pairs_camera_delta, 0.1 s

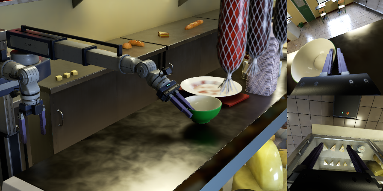R -411 151 1592, -1 93 36, 58 -29 76, 80. L 169 62 1516, 67 68 -30, -70 43 -58, 12. Camera 1916, 1 -93 -36

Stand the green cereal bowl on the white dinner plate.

R: position x=+0 y=+0 z=+0 | L: position x=+6 y=-20 z=+11 rotation rx=-1.9 ry=+0.0 rz=-3.8 grip=-12
